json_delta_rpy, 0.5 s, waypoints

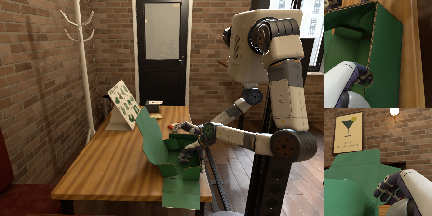R 345 -106 889, 62 71 -33, 62 -19 76, 46, tips 15 16 124, 21 77 125, 4 77 125, -12 77 122, -28 80 109. L 289 73 822, 13 25 -96, -59 79 13, 96, tips 15 8 123, 21 -108 123, 4 -105 125, -12 -106 122, -29 -104 102. Base. Camera 416 941 1413, 2 -94 -33, -100 -2 0

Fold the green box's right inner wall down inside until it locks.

{"right": {"position": {"x": 6.4, "y": -13.6, "z": 1.3}, "rotation": {"roll": 4.5, "pitch": 5.2, "yaw": 0.4}, "grip": 0.71, "thumb": {"thumb_x": 12.5, "thumb_y": -16.6, "thumb_z": -1.2}, "index": {"index_x": 0.0, "index_y": 5.9, "index_z": 0.0}, "middle": {"middle_x": 0.0, "middle_y": 6.3, "middle_z": 0.0}, "ring": {"ring_x": 0.0, "ring_y": 5.9, "ring_z": 0.0}, "little": {"little_x": 0.4, "little_y": 4.9, "little_z": 0.1}}, "left": {"position": {"x": -9.2, "y": 5.4, "z": -18.6}, "rotation": {"roll": 3.3, "pitch": 3.5, "yaw": 0.4}, "thumb": {"thumb_x": 0.0, "thumb_y": 0.0, "thumb_z": 1.0}, "index": {"index_x": 0.1, "index_y": -2.5, "index_z": -1.2}, "middle": {"middle_x": 6.0, "middle_y": -2.0, "middle_z": 2.0}, "ring": {"ring_x": 0.1, "ring_y": -0.2, "ring_z": 0.0}, "little": {"little_x": 0.1, "little_y": -0.2, "little_z": 0.2}}, "base": {"forward": 0.0, "left": 0.2, "turn_left": 0.0}}
